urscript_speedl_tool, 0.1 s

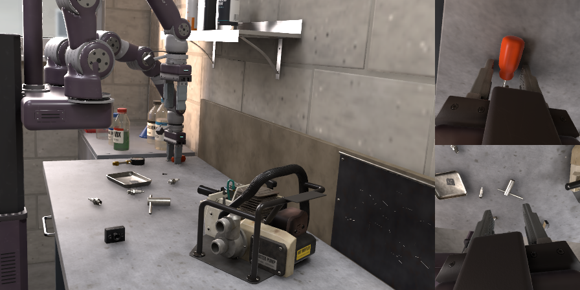R -120 183 1481, 0 100 0, 67 0 -75, 50. L -158 481 2013, -1 100 0, 62 0 -78, 46. Base. Camera 1394, 1 20 98, 100 -5 0

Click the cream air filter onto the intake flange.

speedl(in_tool([0.000, 0.000, 0.000, 0.00, 0.00, 0.00]), a=5) # right
rq_move(118) # right
speedl(in_tool([-0.005, 0.003, -0.062, 0.00, 0.00, 0.00]), a=5) # left
rq_move(131) # left
set_base([0.000, 0.000, 0.00])
